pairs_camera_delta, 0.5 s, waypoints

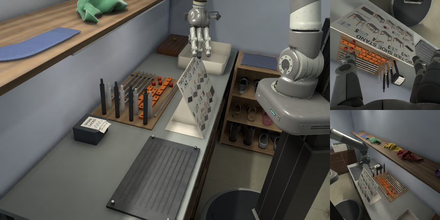R 140 -296 1309, -5 84 54, 12 54 -83, 152, tips 0 -93 176, 30 125 157, 0 90 178, -30 125 157. Base. Camera 820, 5 -84 -54

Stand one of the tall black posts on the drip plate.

position x=-14 y=+3 z=-4 rotation rx=-1.8 ry=+6.1 rz=+6.2 grip=-27 thumb thumb_x=+0 thumb_y=+18 thumb_z=+0 index index_x=+0 index_y=+0 index_z=+0 middle middle_x=+0 middle_y=-20 middle_z=-1 ring ring_x=+0 ring_y=+0 ring_z=+0
